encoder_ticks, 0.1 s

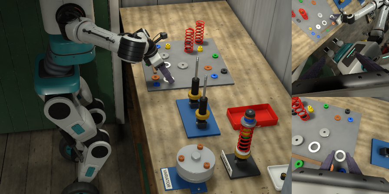R joints 100 54 -123 132 -135 63 -93, 446 -203 30, 50 5 -87, 10 -100 0, 47. L joints 144 35 -96 88 -20 104 -145, 276 92 466, -28 -31 -91, -51 -76 42, 128. Torso joints 345. Base. Camera 76 -1685 1124, 14 77 -62, 98 -18 -1
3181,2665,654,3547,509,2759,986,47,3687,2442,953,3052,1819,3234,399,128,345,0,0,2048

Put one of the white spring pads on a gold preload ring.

3216,2676,670,3563,559,2775,962,37,3687,2442,953,3052,1819,3233,399,128,345,0,0,2048
